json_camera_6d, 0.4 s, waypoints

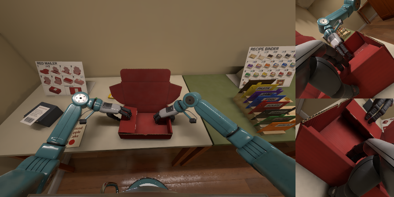R 96 139 615, -3 67 74, -100 -5 1, 60, tips 15 10 124, 21 87 125, 4 83 124. L -131 110 568, 42 61 67, -91 28 31, 46, tips 15 -16 125, 21 -77 126, 4 -78 125. Base. Head 0 48. Camera 565, 0 -67 -74
{"right": {"position": [0.096, 0.139, 0.615], "rotation": [-0.049, 0.742, -0.668, -0.998, -0.055, 0.013], "gripper": 0.060, "thumb": [0.015, 0.010, 0.124], "index": [0.021, 0.087, 0.125], "middle": [0.004, 0.083, 0.124]}, "left": {"position": [-0.131, 0.110, 0.568], "rotation": [-0.001, 0.743, -0.670, -0.907, 0.281, 0.313], "gripper": 0.046, "thumb": [0.015, -0.016, 0.125], "index": [0.021, -0.077, 0.126], "middle": [0.004, -0.078, 0.125]}, "base": [0.000, 0.000, 0.000], "head": [-0.001, 0.837]}

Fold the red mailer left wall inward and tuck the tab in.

{"right": {"position": [0.098, 0.146, 0.621], "rotation": [-0.051, 0.741, -0.670, -0.999, -0.036, 0.035], "gripper": 0.058, "thumb": [0.015, 0.011, 0.124], "index": [0.021, 0.086, 0.125], "middle": [0.004, 0.082, 0.125]}, "left": {"position": [-0.129, 0.118, 0.580], "rotation": [-0.002, 0.749, -0.662, -0.984, 0.116, 0.135], "gripper": 0.046, "thumb": [0.015, -0.016, 0.125], "index": [0.022, -0.077, 0.126], "middle": [0.003, -0.077, 0.126]}, "base": [0.000, 0.000, 0.000], "head": [-0.003, 0.839]}
